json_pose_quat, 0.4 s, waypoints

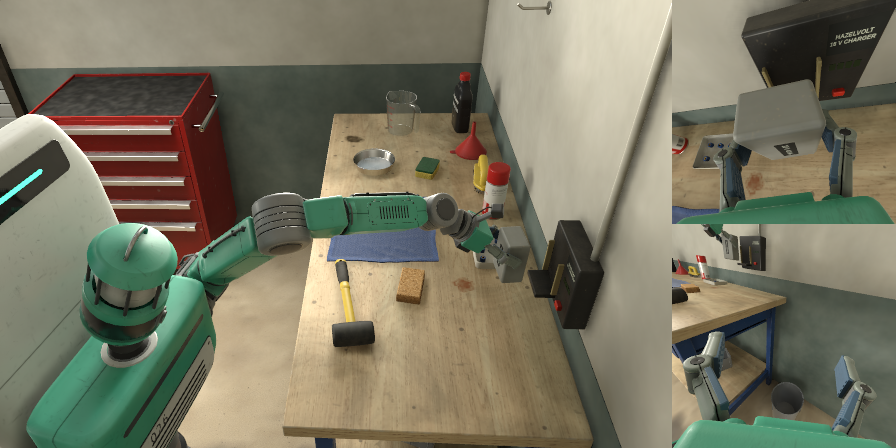R 435 -238 96, 71 69 -12, 68 -72 -12, 116. L 709 481 244, 78 28 -56, 32 -95 -3, 74. Base. Camera 630 -529 1057, -25 76 -61, 96 28 -4
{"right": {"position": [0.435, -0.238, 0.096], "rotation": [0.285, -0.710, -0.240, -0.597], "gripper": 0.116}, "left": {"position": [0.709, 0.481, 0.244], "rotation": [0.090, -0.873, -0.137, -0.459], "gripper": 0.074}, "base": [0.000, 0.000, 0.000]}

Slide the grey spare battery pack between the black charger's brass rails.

{"right": {"position": [0.434, -0.237, 0.096]}, "left": {"position": [0.723, 0.483, 0.246], "rotation": [0.085, -0.868, -0.154, -0.465], "gripper": 0.065}}
